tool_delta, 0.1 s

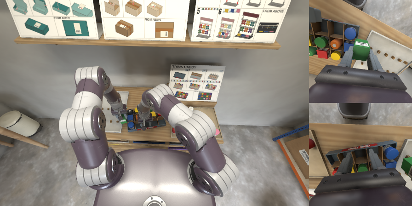R -63 820 373, 0 100 -1, -98 -1 -18, 50. L -232 778 412, 0 100 -1, -98 -1 -18, 43. Base. Camera 1757, 0 82 57, 100 0 0

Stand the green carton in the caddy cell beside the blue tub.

R518450501501500500500 L512447500501500500489 B500500500
